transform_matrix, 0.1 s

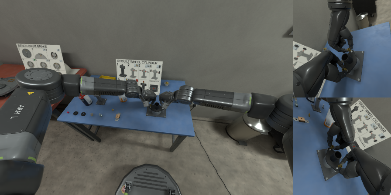R 541 -46 80, 0 0 -100, 77 64 0, 0, tips 15 38 124, 16 60 125, 7 44 64, -10 41 57, -21 40 52. L 542 41 81, 0 0 -100, -65 76 0, 0, tips 15 -35 124, 16 -57 125, 7 -44 67, -10 -40 59, -21 -40 53. Base. Head 7 40. Camera 162 10 611, 63 9 -77, 12 -99 -2
right matrix: -0.636 0.772 -0.001 0.541 0.772 0.636 0.002 -0.046 0.002 0.000 -1.000 0.080; gripper: 0.000; thumb: 0.015 0.038 0.124; index: 0.016 0.060 0.125; middle: 0.007 0.044 0.064; ring: -0.010 0.041 0.057; little: -0.021 0.040 0.052
left matrix: -0.758 -0.652 0.001 0.542 -0.652 0.758 0.003 0.041 -0.003 0.002 -1.000 0.081; gripper: 0.000; thumb: 0.015 -0.035 0.124; index: 0.016 -0.057 0.125; middle: 0.007 -0.044 0.067; ring: -0.010 -0.040 0.059; little: -0.021 -0.040 0.053
base: 0.000 0.000 0.000
head: 0.119 0.706

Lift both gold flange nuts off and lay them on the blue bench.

right matrix: -0.636 0.772 -0.001 0.541 0.772 0.636 0.002 -0.047 0.002 0.000 -1.000 0.080; thumb: 0.017 0.048 0.120; index: 0.017 0.051 0.122; middle: 0.007 0.044 0.063; little: -0.021 0.041 0.051
left matrix: -0.758 -0.652 0.001 0.541 -0.652 0.758 0.003 0.042 -0.003 0.002 -1.000 0.081; thumb: 0.016 -0.045 0.121; index: 0.018 -0.047 0.121; middle: 0.007 -0.044 0.064; ring: -0.010 -0.041 0.057; little: -0.021 -0.041 0.051
head: 0.116 0.707
